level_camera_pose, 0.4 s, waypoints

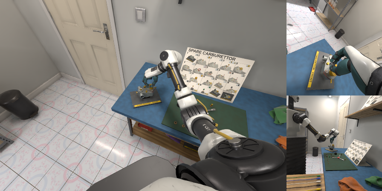R 43 536 541, -5 100 1, -100 -5 7, 10, tips 15 33 125, 24 58 126, 6 58 125, -10 41 61, -21 40 55. Base. Head -26 49. Camera 694, 0 76 65, 100 0 0
R511634385495600501400495507010t500500500i500500500m500500500r500500500l500500500 B500500500 E500500

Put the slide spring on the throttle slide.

R506634387495600501400494507000t500505498i500498499m500498499 B500500499 E501500
